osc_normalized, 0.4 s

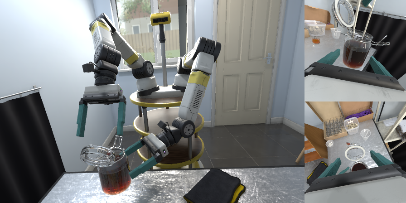R 804 -206 234, 60 -2 -80, -3 -100 0, 110. L 737 -160 67, 48 -83 -27, -86 -50 0, 110. Camera 1202 -7 432, -96 -9 -28, -6 99 -9

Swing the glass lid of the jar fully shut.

[0.158, -0.005, -0.211, 0.001, 0.001, -0.006, -1.00, 0.139, -0.234, -0.040, 0.000, 0.000, 0.000, -1.00]
